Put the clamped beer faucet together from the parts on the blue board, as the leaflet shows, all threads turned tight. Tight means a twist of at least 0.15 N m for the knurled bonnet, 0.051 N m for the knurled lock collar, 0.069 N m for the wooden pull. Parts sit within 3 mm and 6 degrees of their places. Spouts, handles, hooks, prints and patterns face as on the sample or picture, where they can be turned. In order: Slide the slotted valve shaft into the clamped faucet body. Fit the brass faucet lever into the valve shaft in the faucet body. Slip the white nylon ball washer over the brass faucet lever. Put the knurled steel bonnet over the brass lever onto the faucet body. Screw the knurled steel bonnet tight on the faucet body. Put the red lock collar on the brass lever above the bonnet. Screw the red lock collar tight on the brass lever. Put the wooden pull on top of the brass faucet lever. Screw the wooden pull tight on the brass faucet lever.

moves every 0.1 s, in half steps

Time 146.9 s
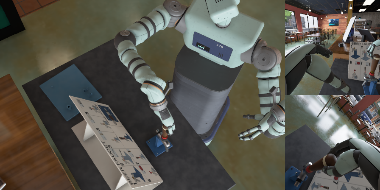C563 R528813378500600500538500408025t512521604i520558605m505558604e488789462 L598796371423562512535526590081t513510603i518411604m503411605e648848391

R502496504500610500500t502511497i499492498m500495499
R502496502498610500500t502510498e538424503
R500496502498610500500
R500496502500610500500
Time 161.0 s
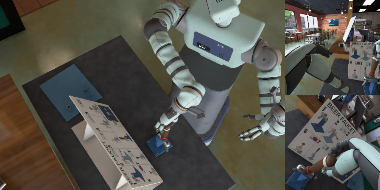C563 R528813377500600500416500446031t513517605i520561605m506561605e514763458 L598796370423562512535526590081t513510603i518411604m503411605e647848391

R500496504500388498500t500497500m500503500
R500496502500388498500i500502500
R498498502500390500500
R498498502500388500500
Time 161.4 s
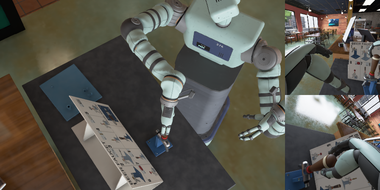C563 R529813377499600500484500401037t513514605i520564605m506564605e493774464 L598796370423562512535526590081t513510603i518411604m503411605e647848391

R498498502500388498500
R498498504500390498500
R500498502500390500500t500501500
R500498502500404498500t500506500i500496500m500495500
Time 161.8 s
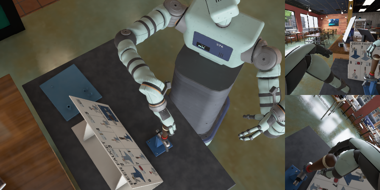C563 R528813377499600500562500422037t513514605i520564605m506564605e489789461 L598796371423562512535526590081t513510603i518411604m503411605e647848391

R502498502500430498500
R502498504500472500500t500506500i500496500
R500498506500516500500t500505500i500496500m500496500
R498496506500558500500t500500499i500496500e470478530
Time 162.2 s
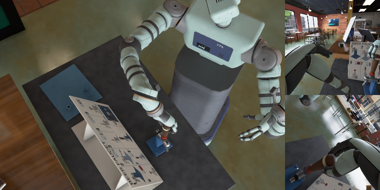C563 R529813377500600500579500439028t512519605i520560605m506559605e492792457 L598796370423562512535526590081t513510603i518411604m503411605e647848391

R498496504500590500500t501504499i500499500m500499500
R500498504500606500500t501508498i500499500m499498499
R500498504498610500500t501511498i499497499m499496498
R500496502498610500500
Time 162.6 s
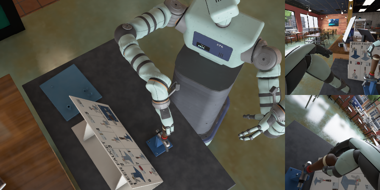C563 R528813378500600500517500401025t512521604i520559605m505558605e489779465 L598796371423562512535526590081t513510603i518411604m503411605e648848391

R500496502500612500500t501510498i499495499m500495499
R500496502500612500500
R500496502498612500500
R500496502500612502500
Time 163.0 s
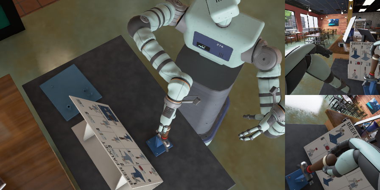C563 R529813378501600500438501422025t512521604i520559605m505558605e505765462 L598796370423562512535526590081t513510603i518411604m503411605e647848391

R498496502500612502500
R500496502500594502500t500505499i500498499m500498499
R500496502500570502500t500501500i500501500m500501500
R498496504500542502500t500499500m500501500
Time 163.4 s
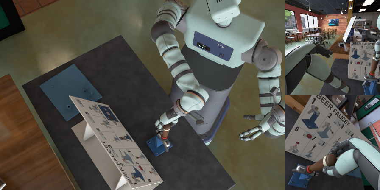C563 R529813377501600500402501480026t511520604i520559605m505558605e525764454 L599796370423562512535526590081t513510603i518411604m503411605e647848391

Rt501499500i500502500m500502500
R500496504t501498500i500503500m500502500
Rt501497500i500504500m500504500
Rt501497500
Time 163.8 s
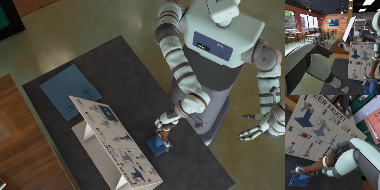C563 R529813377500600500401500487031t512517604i520562605m505561605e528765453 L598796371423562512535526590081t513510603i518411604m503411605e647848391

Rm500503500
hold
R498498504500488500500t500499500i500501500
R498498504500468500500m500501500
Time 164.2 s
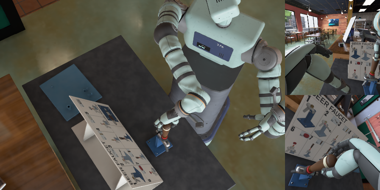C563 R529813377500600500402500480036t512515604i520564605m505564605e527764453 L598796370423562512535526590081t513510603i518411604m503411605e647848391

R496498504500440500500
R498496504500412500500e411494537
R498496504498394498500
R498498504500390498500
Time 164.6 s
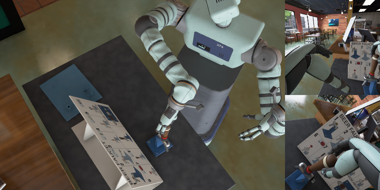C563 R529813377500600500437500422036t512515604i520564605m505564605e509764460 L598796371423562512535526590081t513510603i518411604m503411605e647848391

R498496504500390500500
R500496502500390500500
R500496502500390498500
R498498502500390498500
